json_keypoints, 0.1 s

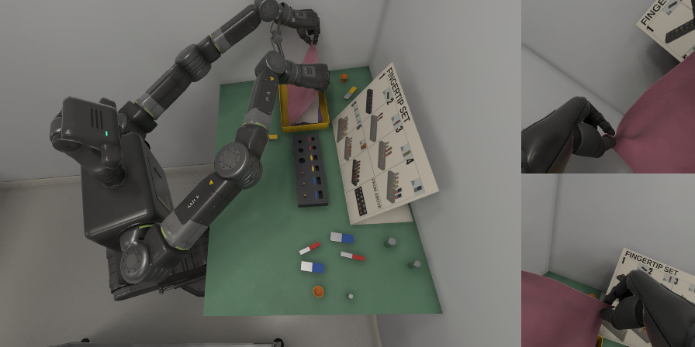R 713 116 201, 38 17 -91, 86 -43 28, 0, tips 14 40 125, 20 52 126, 6 45 63, -10 43 56, -22 41 51. L 788 312 205, 33 3 -94, -87 39 -29, 0, tips 12 -38 125, 17 -52 126, 6 -45 63, -10 -43 56, -22 -42 51. Base. Camera 366 -441 846, 5 46 -89, 92 -38 -14
{"right": {"points": [667.7, 95.7, 310.2, 704.9, 120.0, 198.3, 722.1, 111.3, 203.9], "thumb": [14.2, 39.9, 125.0], "index": [19.7, 51.8, 126.0], "middle": [6.3, 45.0, 62.5], "ring": [-10.5, 43.0, 55.8], "little": [-21.8, 41.5, 51.0]}, "left": {"points": [748.7, 308.4, 318.0, 779.3, 316.3, 201.8, 796.8, 308.5, 207.6], "thumb": [12.4, -38.4, 124.8], "index": [16.8, -51.8, 125.7], "middle": [6.2, -44.7, 62.8], "ring": [-10.1, -43.4, 55.6], "little": [-21.9, -41.7, 50.7]}, "base": [0.0, 0.0, 0.000]}

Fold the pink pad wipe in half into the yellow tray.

{"right": {"points": [671.8, 94.1, 307.8, 710.2, 117.9, 196.2, 727.2, 109.2, 201.9], "thumb": [16.7, 55.6, 119.7], "index": [19.8, 36.8, 120.3], "middle": [6.3, 44.8, 63.1], "ring": [-10.7, 43.4, 55.6], "little": [-21.3, 41.5, 51.0]}, "left": {"points": [752.7, 307.8, 315.0, 784.3, 315.0, 199.0, 802.1, 307.0, 205.1], "thumb": [16.5, -56.2, 118.5], "index": [19.7, -35.1, 118.8], "middle": [6.2, -44.4, 62.9], "ring": [-10.4, -43.0, 55.6], "little": [-21.5, -41.7, 50.7]}}
